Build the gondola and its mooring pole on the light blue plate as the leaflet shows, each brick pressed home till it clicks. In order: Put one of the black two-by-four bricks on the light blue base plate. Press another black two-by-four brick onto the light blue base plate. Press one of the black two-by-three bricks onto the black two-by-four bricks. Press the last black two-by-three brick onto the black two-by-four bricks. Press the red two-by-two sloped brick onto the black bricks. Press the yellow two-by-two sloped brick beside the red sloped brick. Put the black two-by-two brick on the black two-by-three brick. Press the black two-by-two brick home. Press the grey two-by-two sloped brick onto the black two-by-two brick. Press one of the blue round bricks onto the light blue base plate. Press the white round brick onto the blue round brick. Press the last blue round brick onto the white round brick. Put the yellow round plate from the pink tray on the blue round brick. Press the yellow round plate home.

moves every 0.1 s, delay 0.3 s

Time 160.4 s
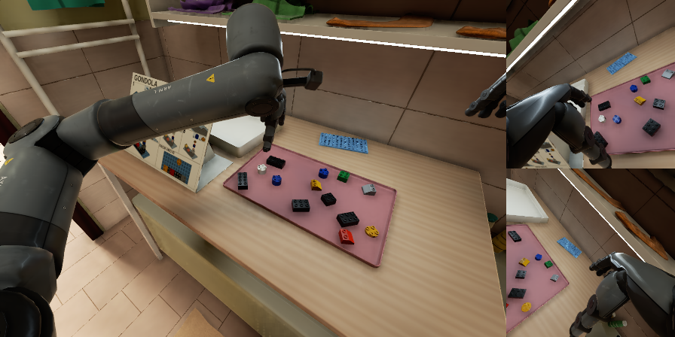C541 R601544327500600499526501597096t517487622i529606624m506607625r482607621e627549236 L511563356500600500475500403096t517513622i529394623m506393625r482393621e421551320 E515541

hold
R500497500 L500497500
R500492500e500492500 L500491500e500492500
R500484500e500484500 L500484500e500484500
R500476499e500479501 L500477499e500479500
R499474499e500477502 L499474499e501477500
R499475500e500477501 L500475500e500477500
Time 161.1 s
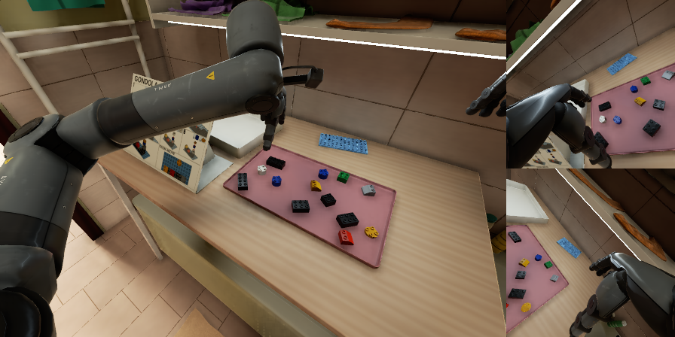C541 R601544327500600499526501597096t517487622i529606624m506607625r482607621e626548236 L511563356500600500475500403096t517513622i529394623m506393625r482393621e421551320 E515541

R500478500e500478500 L500478500e500478500
R500480500e500480499 L500481500e499479500
R500482500e500482500 L500482500e500482500
R500483500e500483500 L500482500e500483500
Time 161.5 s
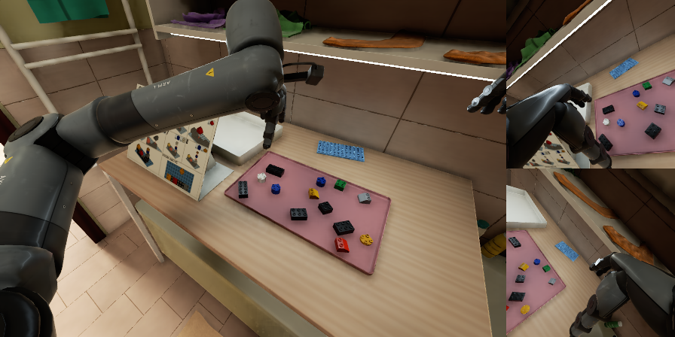C541 R601542327500600499526501597096t517487622i529606624m506607625r482607621e626548237 L511561356500600500475500403096t517513622i529394623m506393625r482393621e421550320 E515541

R500484500e500484500 L500484500e500484500
R500485500e500484500 L500485500e499484500
R500488500e501484496 L500488500e498485500
hold
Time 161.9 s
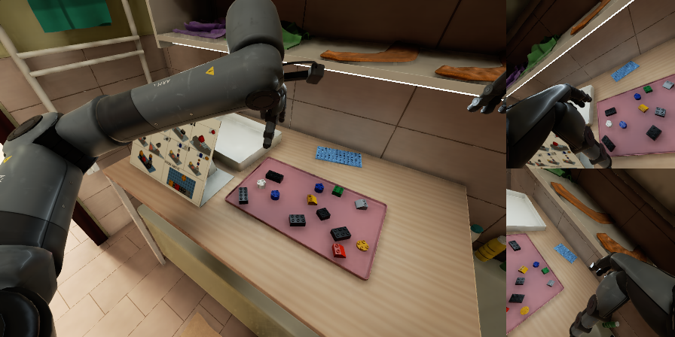C541 R601542327500600499526501597096t517487622i529606624m506607625r482607621e626548237 L511561356500600500475500403096t517513622i529394623m506393625r482393621e421550320 E515541

hold
hold
hold
hold
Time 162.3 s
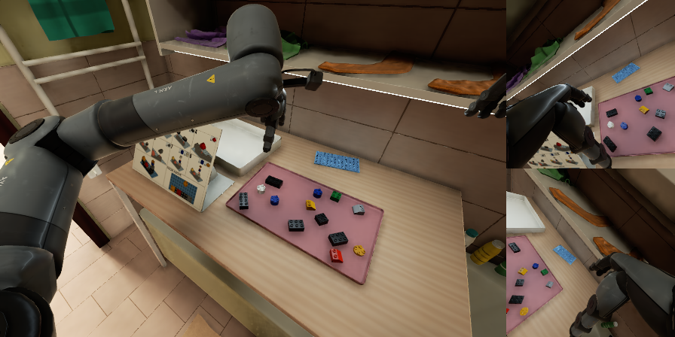C541 R601544327500600499526501597096t517487622i529606624m506607625r482607621e627549236 L511564356500600500475500403096t517513622i529394623m506393625r482393621e421551320 E515541

E498500
E484501
E460502
E429503
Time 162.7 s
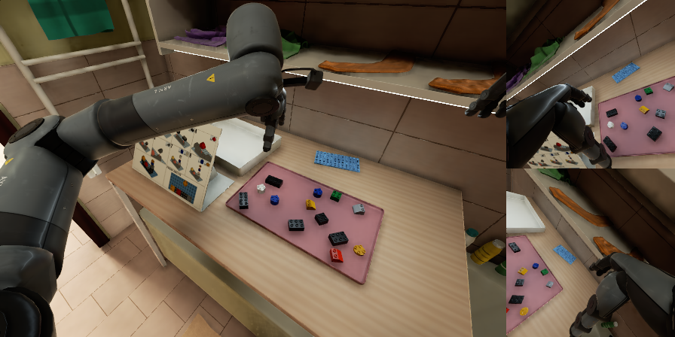C541 R601544327500600499526501597096t517487622i529606623m506607625r482607621e627549236 L510563356500600500475500403096t517513622i529394623m506393625r482393621e421551320 E515541

E399504
E373505
E354506
E342507
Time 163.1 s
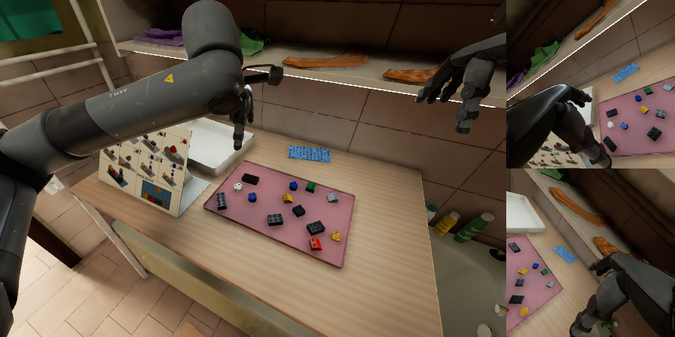C542 R574544349500600499501501600096t517487622i529606623m506607625r482607621e621548267 L479563355499600500499500400096t517513622i529394623m506393625r482393621e401551298 E500541

E339507
E344507
E358507
E381506
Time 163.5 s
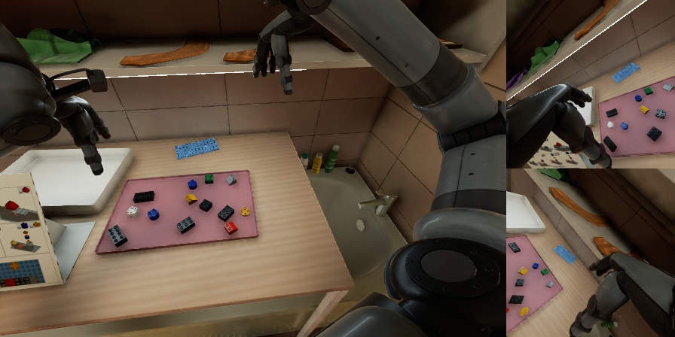C543 R487543370500600500441501580096t517487622i529606623m506607625r482607621e573548334 L407562317499600500560500420096t517513622i529394623m506393625r482393621e380550224 E463543

E409504
E442502
hold
hold
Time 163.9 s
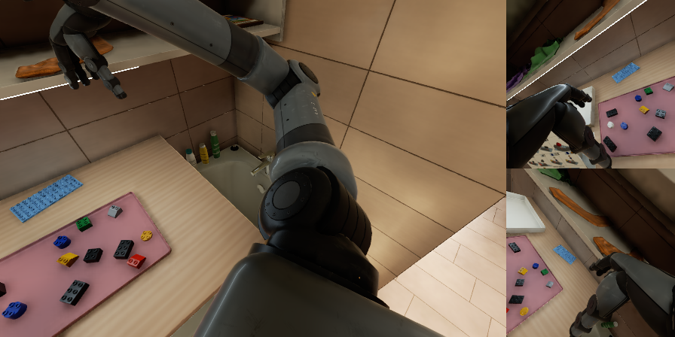C545 R415543343501600500407501537096t517487622i529606623m506607625r482607621e508547357 L375562256500600500593500464096t517513622i529394623m506393625r482393621e400550162 E431544

hold
hold
hold
hold
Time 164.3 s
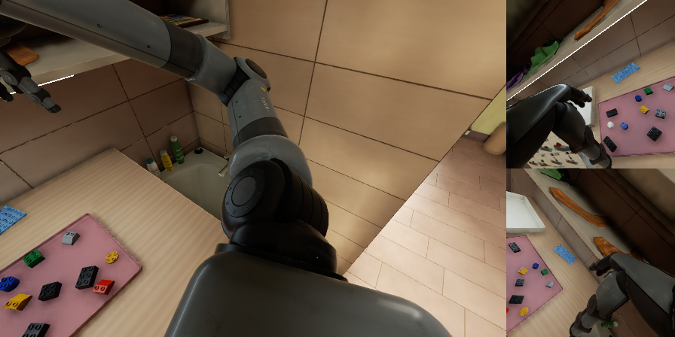C545 R404543333501600500404501527096t517487622i529606623m506607625r482607621e495547357 L373562243500600500596500473096t517513622i529394623m506393625r482393621e408550152 E425545

hold
B497500505
B489500515
B478499530
R503497497 L503498496 B467499545
R504496495 B459498556
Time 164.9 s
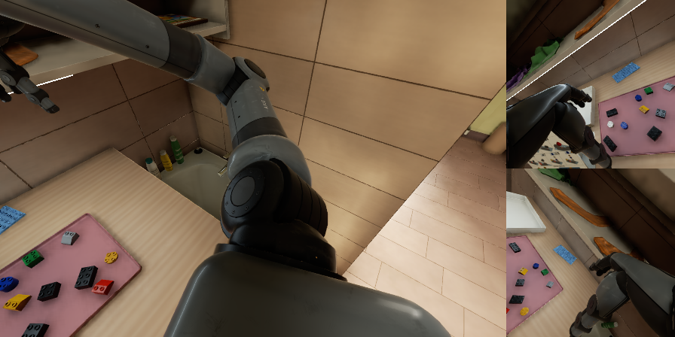C545 R404543333501600500404501527096t517487622i529606623m506607625r482607621e496547357 L373562243500600499596500473096t517513622i529394623m506393625r482393621e409550152 E425545

B453497564
L502499499 B448496571
L501500500 B445496574
R501500500 B445496573
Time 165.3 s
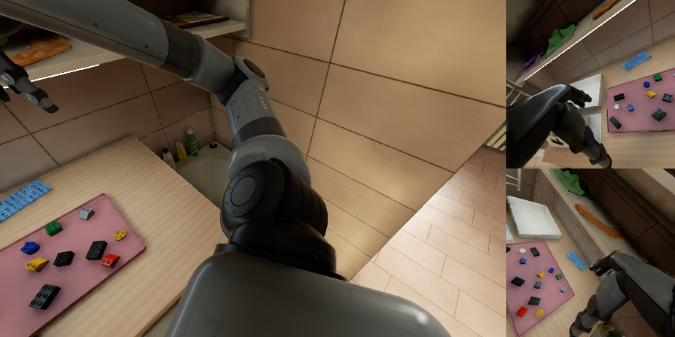C545 R403543333501600500404501527096t517487622i529606623m506607625r482607621e494547358 L373562243500600500596500473096t517513622i529394623m506393625r482393621e408550153 E425545

B445496571
B448497568
B454497561
B462498551
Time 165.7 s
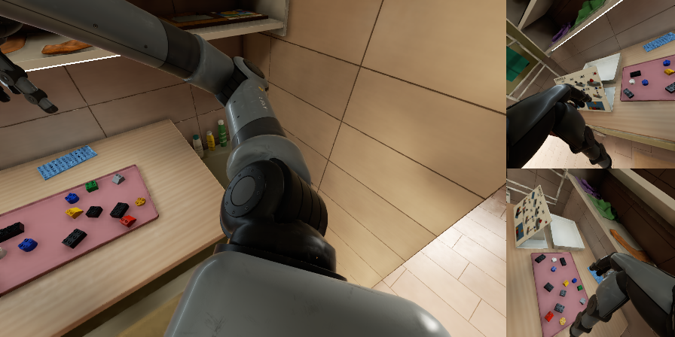C545 R403543333501600500404501527096t517487622i529606623m506607625r482607621e494547357 L373562242500600500596500473096t517513622i529394623m506393625r482393621e408550152 E425545

R498502503 L498501503 B470498539
R498502504 L497501504 B480499525
L498501504 B490499511
R499501503 B501499503
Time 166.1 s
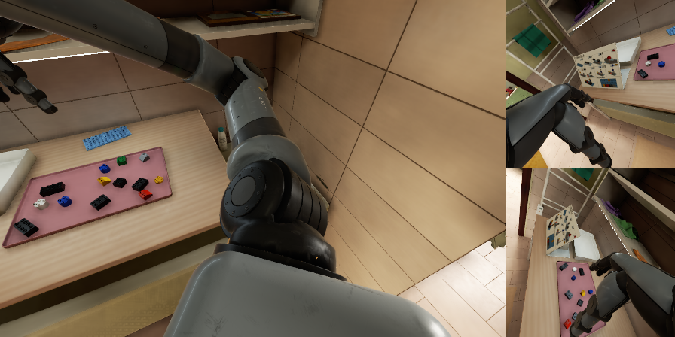C545 R403542333500600500404500527096t517487622i529606623m506607625r482607621e493547358 L373562242499600500596501473096t517513622i529394623m506393625r482393621e408550153 E425545

B510499504
B520500510
B528500517
B536500522
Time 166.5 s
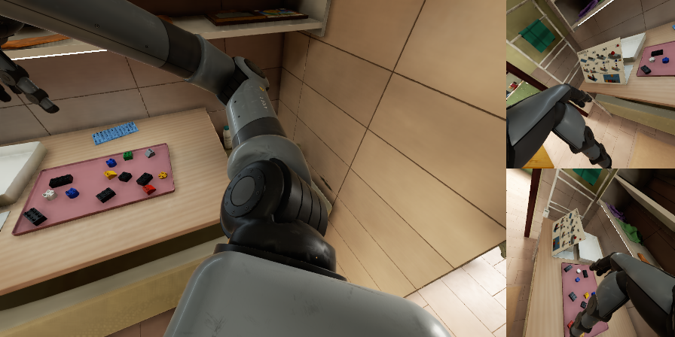C545 R404542333500600500404500527096t517487622i529606624m506607625r482607621e494547357 L373561243499600500596501473096t517513622i529394623m506393625r482393621e407550152 E425545

R496501499 B544501525
B551501528
B557502529
B562502529
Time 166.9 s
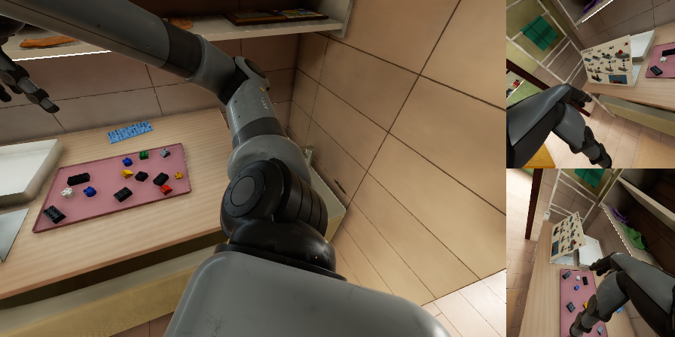C545 R403542333500600500404500527096t517487622i529606623m506607625r482607621e494547358 L373562243499600500596501473096t517513622i529394623m506393625r482393621e407550153 E425545

B565502531
B567502531
B569503533
B569503532
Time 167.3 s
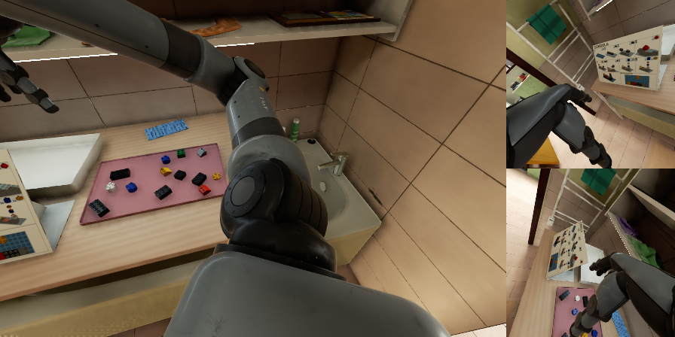C545 R403543333501600500404501527096t517487622i529606623m506607625r482607621e494547357 L373562243500600499596500473096t517513622i529394623m506393625r482393621e408550152 E425545

B568503530
B565502527
B561502526
B557502524
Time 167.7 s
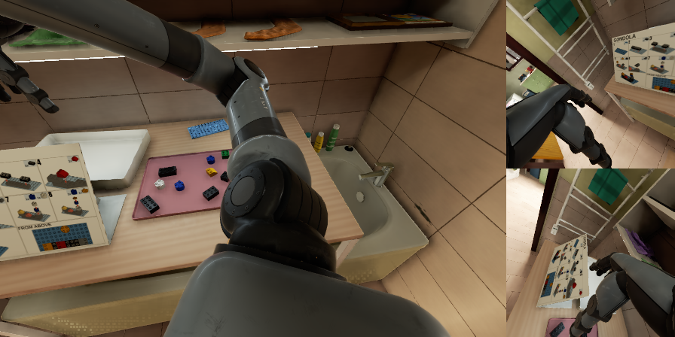C545 R403543333501600500404501527096t517487622i529606623m506607625r482607621e495547357 L373562243500600500596500473096t517513622i529394623m506393625r482393621e408550152 E425545

B551502522
B545502518
R503499499 B538501515
L502499500 B529501511
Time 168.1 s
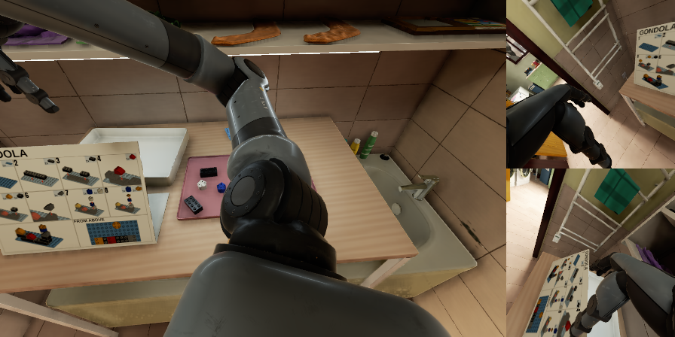C545 R404543333501600500404501527096t517487622i529606623m506607625r482607621e495547357 L373562243500600499596500473096t517513622i529394623m506393625r482393621e409550152 E425545

B520501507
B511501504
hold
hold
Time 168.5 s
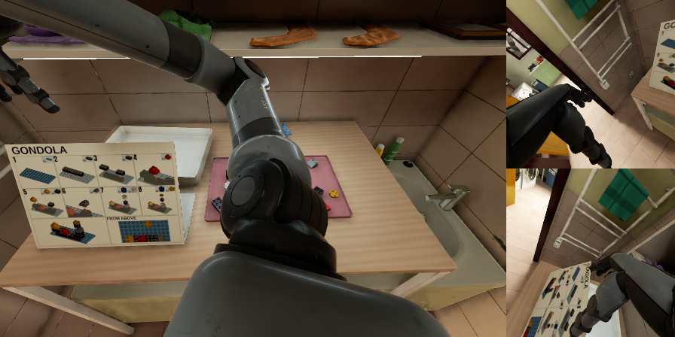C545 R404543333501600500404501527096t517487622i529606623m506607625r482607621e496547357 L373562243500600499596500473096t517513622i529394623m506393625r482393621e409550152 E425545

hold
hold
hold
hold
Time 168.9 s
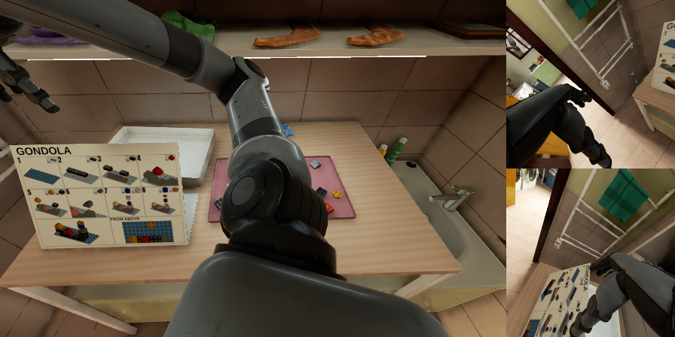C545 R404543333500600500404500527096t517487622i529606623m506607625r482607621e494547357 L373562243499600500596500473096t517513622i529394623m506393625r482393621e408550153 E425545

hold
R501499500
hold
hold
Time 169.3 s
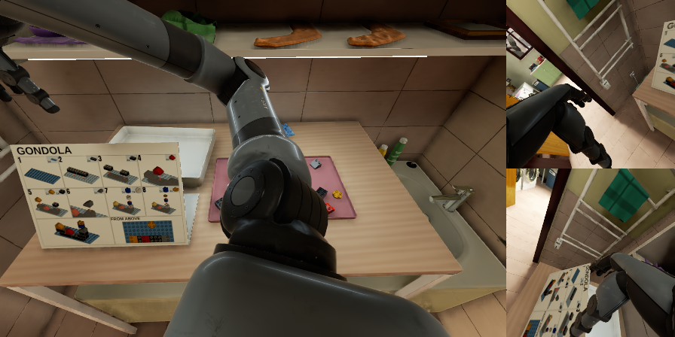C545 R404543333501600500404501527096t517487622i529606623m506607625r482607621e495547357 L373562243500600500596500473096t517513622i529394623m506393625r482393621e408550152 E425545

B500500500
Rr501494501
Rr503467498
Rr505439475
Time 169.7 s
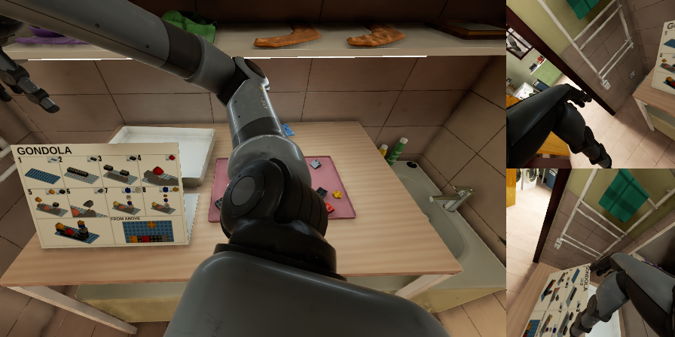C545 R404543333501600500404501527096t517487622i529606623m506607625r482607621e495547357 L373562243500600500596500473096t517513622i529394623m506393625r482393621e408550152 E425545

Rr504446454
Rr502471452
Rr500493474
hold
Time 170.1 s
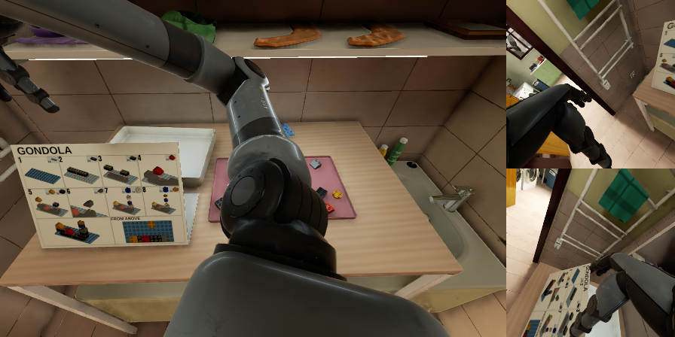C545 R404543333501600500404501527096t517487622i529606623m506607625r487547597e494547357 L373562243500600500596500473096t517513622i529394623m506393625r482393621e408550152 E425545

Rr500500495
R501500500t500505501i500496501m500495500
R503501501500501500500t500510502i499490501m500489500
R508502505500503500500t500514502i499489501m500488500
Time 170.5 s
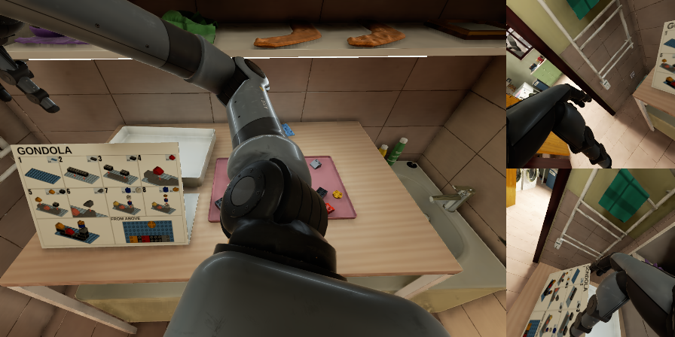C545 R404543333501600500404501527096t517487622i529606623m506607625r487540570e495547357 L373562243500600500596500473096t517513622i529394623m506393625r482393621e408550152 E425545

R516505511500507500500t500512501i499488500m500488500
R526508518500511500500t500507500i499489500m500488500
R536512524500514500500i499490500m500489500e539510502
R543516528500517500500t500503498i500496500m500495500e532528501
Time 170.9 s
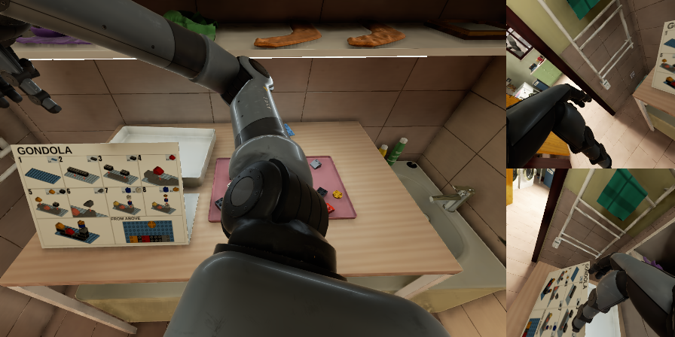C545 R406543335501600500405501530081t517498624i528595625m506595625r487540567e497547358 L373562243500600500596500473096t517513622i529394623m506393625r482393621e408550152 E425545

R548522533500520499500t500505500i500501500m500499500
R550527535500522499500t500506501i500496500m500496500r500500499e532547495
R552534536500523499500t500501500i500499500m500499500r500500499e533550489
R554539536500523499500t500503500i500498500m500499500r500500501e535552483
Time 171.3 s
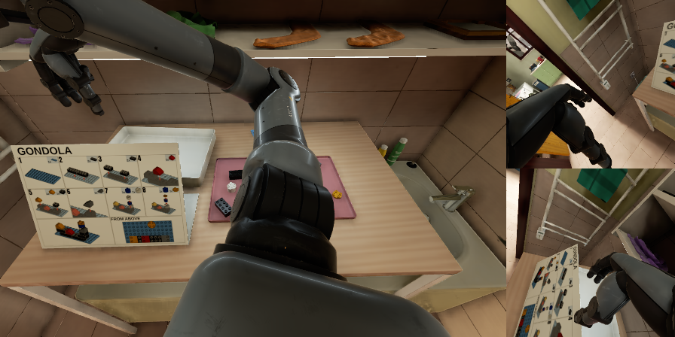C545 R424551347500600500416500554063t517506624i527585625m506585625r487540567e514558358 L373562243500600500596500473096t517513622i529394623m506393625r482393621e408550152 E425545

R554544536500523499500t500502499r500500501e539550476
R553549536500522499500t500501500i500499500m500498500e543545469
R551550535500522499500t500511499i499493499m500494499r500500498e553527465
R550551534500522499500t500501500i500499500m500501500r500500499e562507463
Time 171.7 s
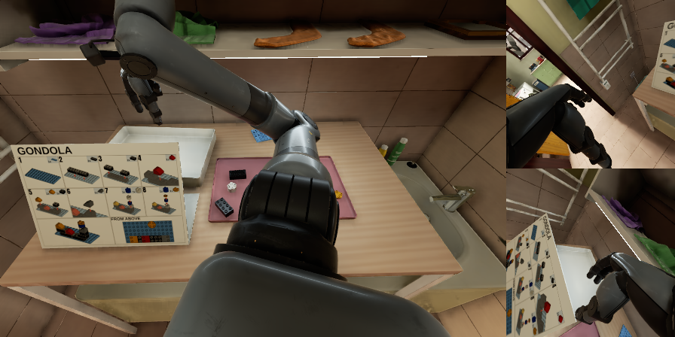C545 R444564360499600499435500576058t517509624i527583625m506583625r487540567e526574353 L373562243500600500596500473096t517513622i529394623m506393625r482393621e408550152 E425545

R551555534501522499500i500502500m500502500e556506459
R550559533501520499500r500500501e541513457
R543564529500518499500
R533566523500514499500e517520463
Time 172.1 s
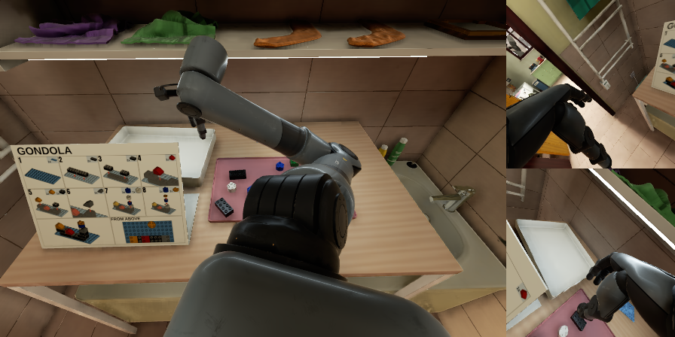C545 R469589377499600500467500594052t517513624i527581625m506582624r487540566e553587334 L373562243500600500596500473096t517513622i529394623m506393625r482393621e408550152 E425545

R521564515500509499500e510518469
R511557507500505500500e506513477
R505546502e503509484
R501537500500501500500e501507489
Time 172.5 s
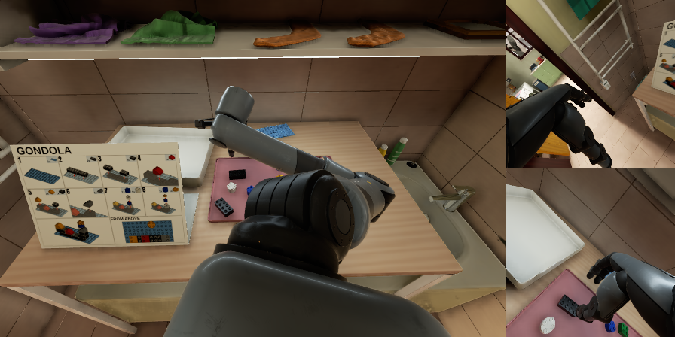C545 R484615387500600500487500599055t517511624i527583625m506582624r487540567e562595318 L373562243500600500596500473096t517513622i529394623m506393625r482393621e408550152 E425545

R499528500
R499521500
R500515499
R500511499
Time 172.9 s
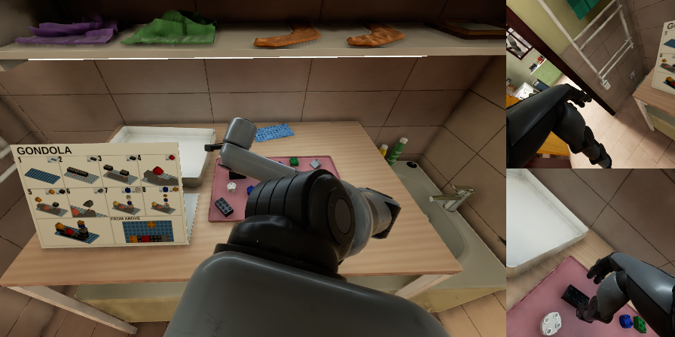C545 R485631388500600500489500599055t517511624i527583625m506582624r487540567e563597314 L373562243500600500596500473096t517513622i529394623m506393625r482393621e408550153 E425545

R500505500
R500502500
hold
hold
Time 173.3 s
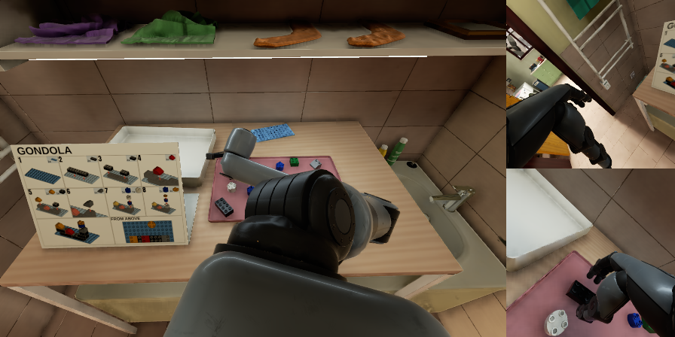C545 R485637388500600500489500599055t517511624i527583625m506582624r487540567e562599312 L373562243500600500596500473096t517513622i529394623m506393625r482393621e408550152 E425545

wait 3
R500504501t500505500i500496500m500496500
R501509502t500506500i500495500m500495500
R501511502i500495500m500495500
R500511501t500504500i500495500m500495500
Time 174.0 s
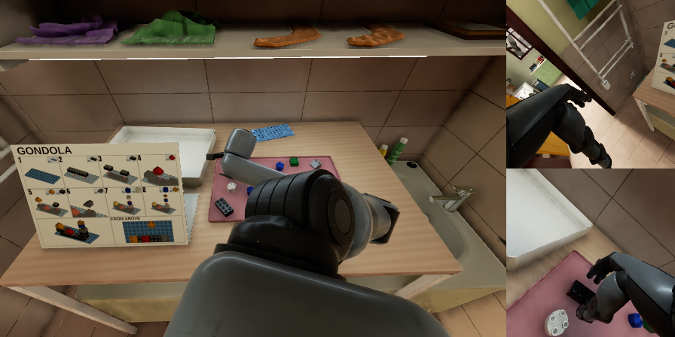C545 R485638388500600500489500599053t517512624i527582625m506582624r487540567e562599312 L373562243500600500596500473096t517513622i529394623m506393625r482393621e408550152 E425545

R500508500t500504500i500495500m500495500
R500505500i500495500m500495500
R500502500t500504500i500495500m500495500
R500501500t500504500i500495500m500495500
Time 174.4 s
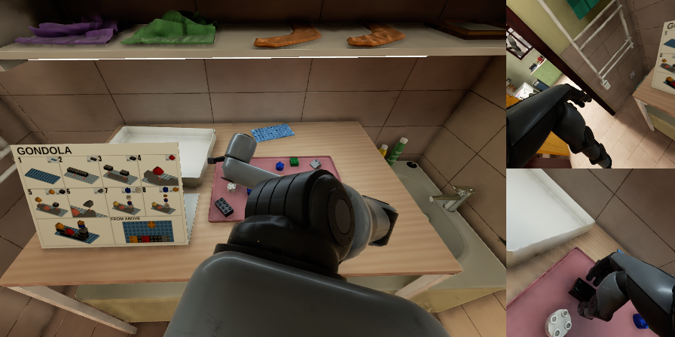C545 R486642389500600500489500599042t517518624i526576625m506576624r487540567e562600311 L373562243500600500596500473096t517513622i529394623m506393625r482393621e408550152 E425545

Rt500504500i500495500m500495500
Rt500505500i500495500m500495500
Rt499500500i500497500m500498500
Rt500510498i500496499m500496499r500500499
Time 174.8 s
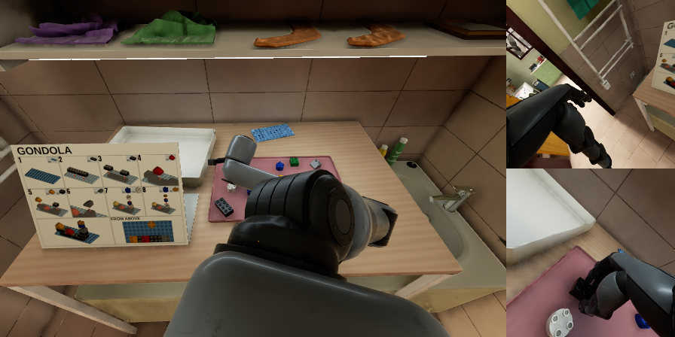C545 R486643389500600500489500599030t517522624i526569625m506569625r487540567e562600311 L373562243500600500596500473096t517513622i529394623m506393625r482393621e408550152 E425545

R501499501t502521494i499491497m500492496r500500497
R503496505t503530490i499487496m500487495
R507490513500499500500t503528491r500500497
R512485522500498500500t503528491i499485496m500486495r500500497e504489511
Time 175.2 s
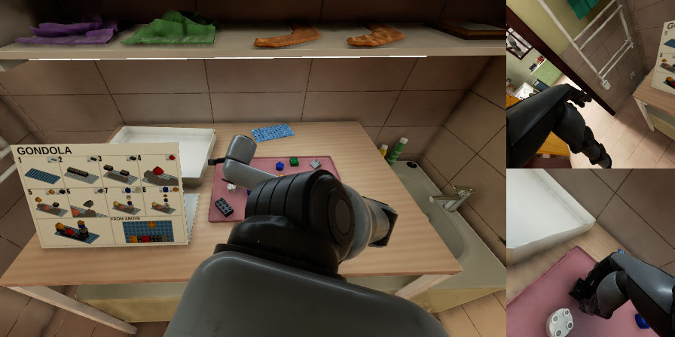C545 R486643389500600500489500599028t517523624i525567625m506567625r487540566e562600311 L373562243500600500596500473096t517513622i529394623m506393625r482393621e408550152 E425545

R518481535500497500500r500500497e504485515
R523480545500496500500r500500497e502484518
R526483552500495500500e499484520
R528488555501495500500r500501497e496485522
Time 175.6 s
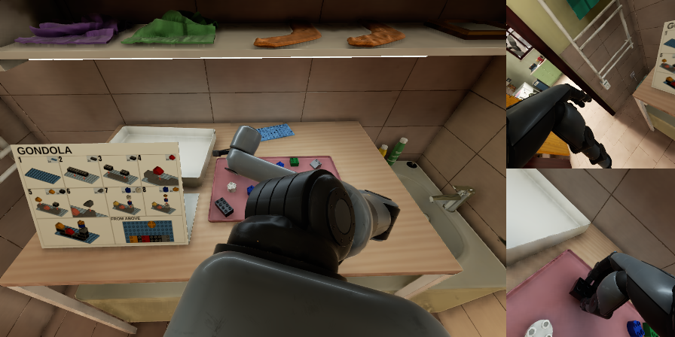C545 R491637398500600500487500599026t517525623i525567625m506567624r487540562e563596315 L373562243500600500596500473096t517513622i529394623m506393625r482393621e408550153 E425545

R528493555501495500500e493486523
R529498555501495500500e489487524
R529500555501495500500r500501498e485487526
R527503553501495500500e481487527
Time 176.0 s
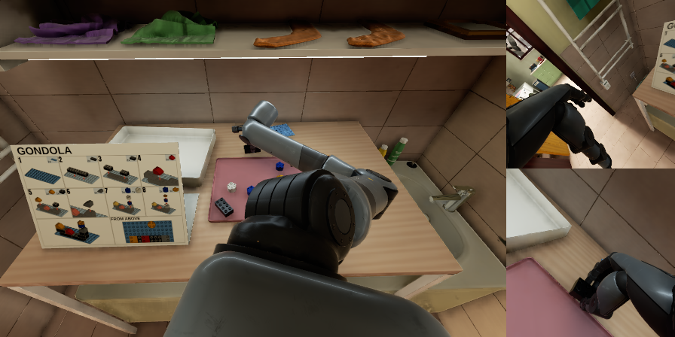C545 R502632421500600499479501598026t517525623i525567625m506567624r487541558e561589325 L373562243500600500596500473096t517513622i529394623m506393625r482393621e408550152 E425545

R524507546501496500500
R519510537501497500500
R513512525501498499500
R508513514
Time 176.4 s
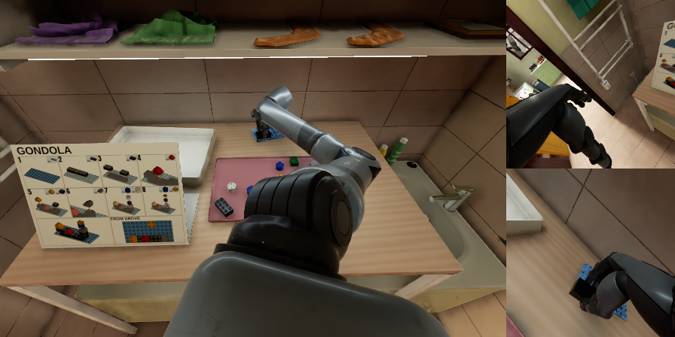C545 R514633443500600499472500596026t517525623i525567625m506567624r486542556e553584336 L373562243499600500596500473096t517513622i529394623m506393625r482393621e408550152 E425545

R504512506
R501510502
R500506500
R500503500
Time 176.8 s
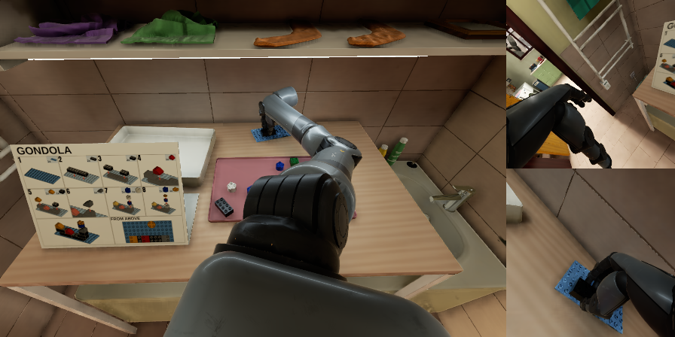C545 R518638451500600500470500595026t516525623i525567625m506567624r486542556e547583341 L373562243500600500596500473096t517513622i529394623m506393625r482393621e408550152 E425545

Rt504529490r500501500
hold
R500500499
hold
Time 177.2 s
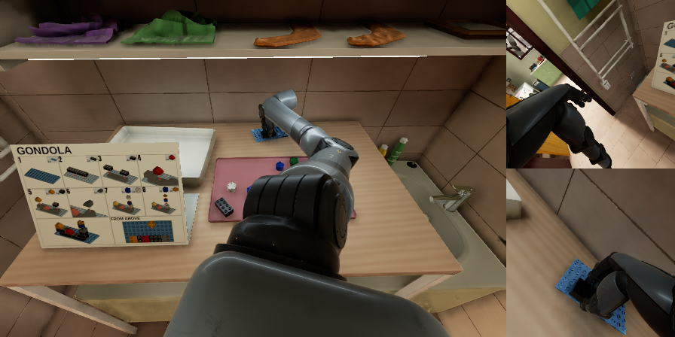C545 R518639451500600500470500595026t517525623i525567625m506567624r486543556e546584341 L373562243500600500596500473096t517513622i529394623m506393625r482393621e408550152 E425545

hold
hold
R501501501501498501500
R504506500502498502500t502518493i499490497m500490497
R503507501502499502500i499490497m500491497
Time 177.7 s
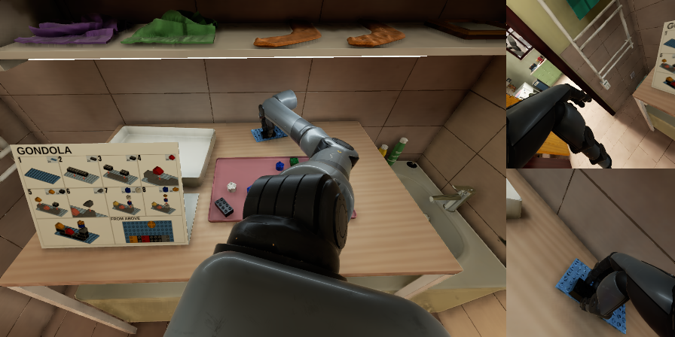C545 R518639451500600501470499595014t518532622i525563624m506562623r486543556e546584341 L373562243500600500596500473096t517513622i529394623m506393625r482393621e408550152 E425545

hold
R502509501t501517493
hold
R502510501
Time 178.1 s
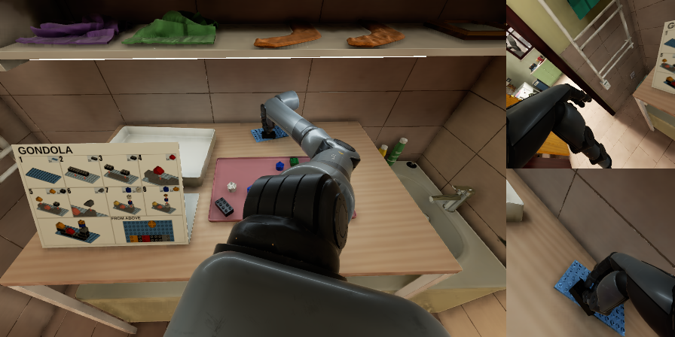C545 R518638452498600504468496595005t519538621i525560623m506559623r486543556e547585341 L373562243500600500596500473096t517513622i529394623m506393625r482393621e408550153 E425545

R503511502
R503512503
R503513503499500499500
R503514502
